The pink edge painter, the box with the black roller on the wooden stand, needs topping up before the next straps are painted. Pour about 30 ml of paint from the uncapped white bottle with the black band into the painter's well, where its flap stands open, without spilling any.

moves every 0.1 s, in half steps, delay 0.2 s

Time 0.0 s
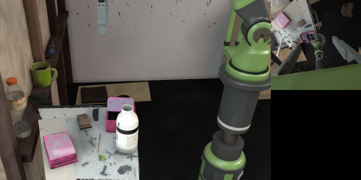C532 R475579466500600500496500600104

hold
R504502492498500501500
R509506480494498502500
R517512458488498504500
R526516437482498510500
R535522420477500513500
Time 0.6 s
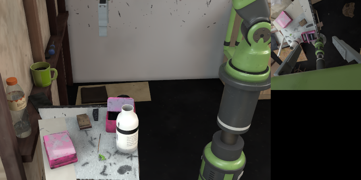C532 R477581460498600494495506600104

R541526405474502516500
R545530397471508516500
R545532394470512517500
R544534395473518517500
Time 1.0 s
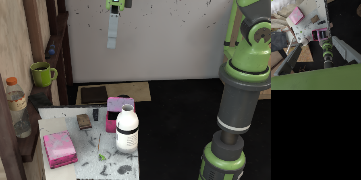C532 R484586443488597479496521598104

R540534398477520519500
R540536400481524518500
R541540405487526519500
R537542413494526518500
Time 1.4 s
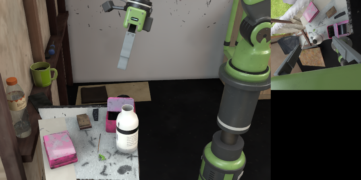C532 R493593422472590466505536593104

R532542425503526516500
R527540432507524515500
R523540440512522518500
R521538452518522519500
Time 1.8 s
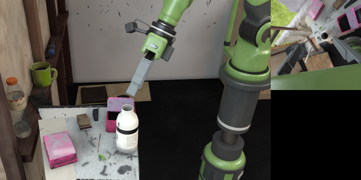C532 R500602406456586473518538591104

R518536465525524518500
R513534471525524518500
R509532480525524518500
R506528485525524518500
